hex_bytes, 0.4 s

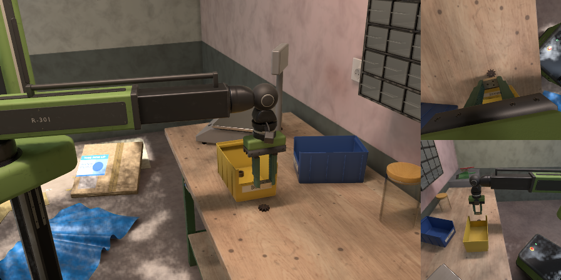R 135 569 1018, 1 100 0, -97 2 -26, 36. Camera 1423, -2 39 92, 100 4 0

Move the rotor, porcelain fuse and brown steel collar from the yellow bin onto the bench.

98F8077F8800800800C41
